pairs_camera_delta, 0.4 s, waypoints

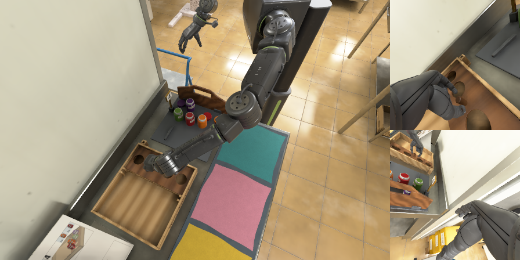R -17 -405 996, 3 52 85, -90 39 -20, 81, tips 13 -10 103, 18 89 104, 3 90 105, -11 90 102, -24 88 86. L -158 153 845, 4 52 85, 88 38 -27, 17, tips 13 -19 104, 13 -60 105, 6 -37 62, -8 -34 55, -18 -32 50. Base. Camera 857, -3 -52 -85

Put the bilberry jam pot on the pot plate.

R: position x=+0 y=+0 z=+0 | L: position x=+4 y=-41 z=-42 rotation rx=+0.1 ry=+0.3 rz=+0.5 grip=+9 thumb thumb_x=+0 thumb_y=+7 thumb_z=+0 index index_x=+0 index_y=-6 index_z=+0 middle middle_x=+0 middle_y=+0 middle_z=+0 ring ring_x=+0 ring_y=+0 ring_z=+0 little little_x=+0 little_y=+0 little_z=+0 | base forward=+0 left=+0 turn_left=+0.0
